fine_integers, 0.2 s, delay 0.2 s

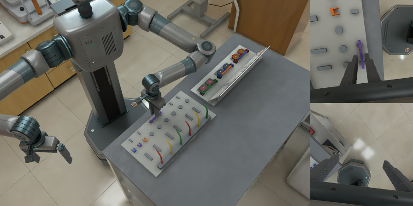R 503 -469 266, 0 1 -100, -64 -77 0, 128. L 465 65 53, 0 0 -100, -99 -17 0, 20. Base. Camera 1180 -359 1316, -50 30 -81, 59 80 -7
50267,-46893,26585,-29469,10732,37,12800,46487,6493,5337,24009,-20244,-27,2007,0,0,0

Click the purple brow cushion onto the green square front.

50260,-46881,26587,-29468,10733,39,12800,46455,6479,4079,24000,-20241,-23,2007,-7,-10,4
